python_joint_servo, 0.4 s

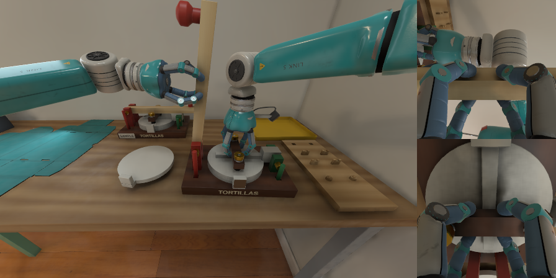R joints 79 2 -77 43 -100 78 88, 515 26 83, 0 0 -100, -84 54 0, 41, tips 0 -26 123, 26 0 123, 0 29 123, -28 0 123. L joints 33 49 -34 99 -50 42 -25, 489 127 264, 22 -97 -12, 71 7 70, 36, tips 0 24 122, 25 0 122, 0 -25 122, -25 0 122. Torso joints 560. Base. Head 14 31. Camera 163 22 327, 83 21 -52, 25 -97 0
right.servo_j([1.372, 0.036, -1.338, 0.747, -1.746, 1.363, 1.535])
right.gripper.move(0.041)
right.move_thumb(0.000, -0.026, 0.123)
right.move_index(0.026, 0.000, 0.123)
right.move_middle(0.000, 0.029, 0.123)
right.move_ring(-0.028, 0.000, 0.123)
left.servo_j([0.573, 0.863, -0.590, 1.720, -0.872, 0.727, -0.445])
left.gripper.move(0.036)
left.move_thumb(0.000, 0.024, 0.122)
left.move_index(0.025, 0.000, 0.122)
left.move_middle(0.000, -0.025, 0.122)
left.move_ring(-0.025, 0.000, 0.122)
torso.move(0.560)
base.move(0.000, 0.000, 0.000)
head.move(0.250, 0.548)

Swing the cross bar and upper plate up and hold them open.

right.servo_j([1.358, 0.091, -1.314, 0.824, -1.731, 1.347, 1.544])
right.gripper.move(0.021)
right.move_thumb(0.000, 0.004, 0.107)
right.move_index(-0.010, 0.000, 0.100)
right.move_middle(0.000, -0.011, 0.099)
right.move_ring(0.011, 0.000, 0.099)
left.servo_j([0.574, 0.865, -0.592, 1.724, -0.873, 0.724, -0.441])
left.gripper.move(0.021)
left.move_thumb(0.000, 0.000, 0.108)
left.move_index(-0.010, 0.000, 0.100)
left.move_middle(0.000, 0.010, 0.100)
left.move_ring(0.010, 0.000, 0.100)
base.move(0.000, 0.000, 0.001)
